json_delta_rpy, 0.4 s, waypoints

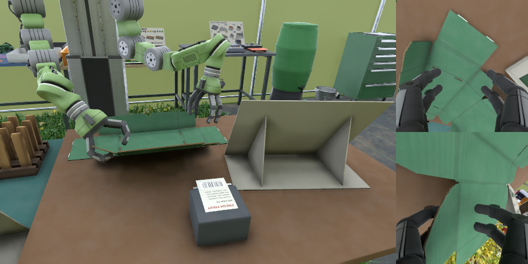R 676 203 86, 31 67 -67, -52 71 48, 41, tips 18 -28 131, 18 29 130, -18 28 131, -18 -29 131. L 463 487 103, 13 -20 -97, 80 60 -2, 86, tips 18 54 148, 18 -48 148, -18 -48 148, -18 48 148. Base. Camera 1344 322 486, -88 15 -45, 15 99 3

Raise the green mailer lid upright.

{"right": {"position": {"x": -0.2, "y": 0.0, "z": -0.6}, "thumb": {"thumb_x": 0.0, "thumb_y": 0.1, "thumb_z": 0.0}, "index": {"index_x": 0.0, "index_y": 0.2, "index_z": 0.1}, "middle": {"middle_x": 0.0, "middle_y": -0.3, "middle_z": -0.1}, "ring": {"ring_x": 0.0, "ring_y": 0.1, "ring_z": -0.1}}, "left": {"position": {"x": -7.6, "y": 31.7, "z": -62.3}, "rotation": {"roll": 0.0, "pitch": -1.3, "yaw": -11.0}, "grip": 0.84, "thumb": {"thumb_x": 0.0, "thumb_y": 7.2, "thumb_z": -1.7}, "index": {"index_x": 0.0, "index_y": -13.1, "index_z": -2.1}, "middle": {"middle_x": 0.0, "middle_y": -13.4, "middle_z": -2.1}, "ring": {"ring_x": 0.0, "ring_y": 13.1, "ring_z": -2.0}}}
